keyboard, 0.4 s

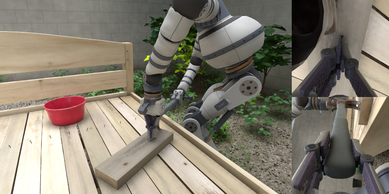R 153 373 975, -27 -12 -95, -5 99 -11, 32. L 22 387 668, 0 100 0, 86 0 -52, 0. Camera 470, 0 33 94, 100 1 0

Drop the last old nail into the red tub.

R> x10 L> r20
